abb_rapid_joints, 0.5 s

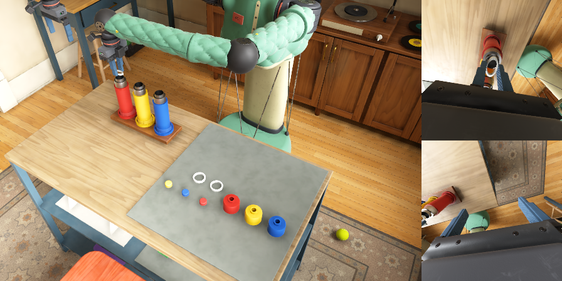R joints 115 61 -102 90 -78 100 -151, 781 -496 328, 0 0 -100, 0 -100 0, 110. L joints 98 7 -87 82 98 -95 -9, 752 -211 247, 0 0 -100, -100 -9 0, 23. Torso joints 558. Base. Camera 1510 827 1080, -56 -43 -71, -60 80 -1
T_ROB_R: MoveAbsJ [114.9,60.6,-102.4,89.9,-78.0,99.8,-151.0], vmax, fine, tool0;
T_ROB_R: g_MoveTo 110.0;
T_ROB_L: MoveAbsJ [98.0,6.5,-87.0,82.2,97.8,-95.0,-8.8], vmax, fine, tool0;
T_ROB_L: g_MoveTo 23.4;
Set_torso [558.1];
Set_base [0.0,0.0,0.0];

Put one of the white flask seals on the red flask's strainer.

T_ROB_L: MoveAbsJ [97.3,6.6,-87.3,82.5,97.1,-94.4,-8.6], vmax, fine, tool0;
T_ROB_L: g_MoveTo 20.2;
Set_base [0.0,-0.1,0.0];
